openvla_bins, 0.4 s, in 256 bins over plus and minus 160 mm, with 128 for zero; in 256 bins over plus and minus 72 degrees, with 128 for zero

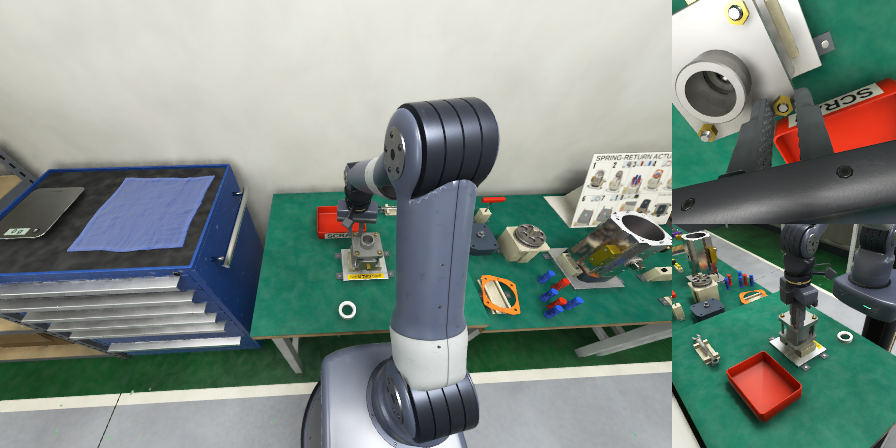R 60 26 774, 0 64 77, -100 -6 5, 20. Base. Head -3 50. Camera 753, 0 -64 -77

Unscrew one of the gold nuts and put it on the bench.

128 128 127 128 163 169 45 128 128 128 128 128
